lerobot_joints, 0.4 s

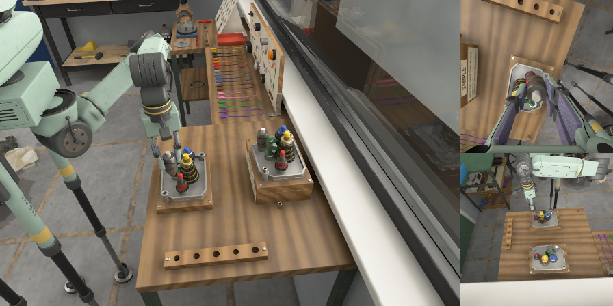R joints -47 108 59 128 57 101 -11, 514 -126 191, 1 0 -100, -98 -21 -1, 33. Torso joints 619. Base. Camera 602 -745 708, 9 76 -65, 99 -15 -3
{"j1.pos": -46.9, "j2.pos": 108.4, "j3.pos": 59.2, "j4.pos": 127.5, "j5.pos": 56.6, "j6.pos": 100.9, "j7.pos": -10.9, "grip.pos": 27, "t1.pos": 618.8, "forward.pos": 0.0, "left.pos": 0.0, "turn_left.pos": 0.0}

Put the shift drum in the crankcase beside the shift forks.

{"j1.pos": -66.2, "j2.pos": 107.0, "j3.pos": 53.4, "j4.pos": 131.1, "j5.pos": 52.2, "j6.pos": 103.7, "j7.pos": 2.8, "grip.pos": 19, "t1.pos": 617.7, "forward.pos": -0.1, "left.pos": 0.0, "turn_left.pos": 0.0}
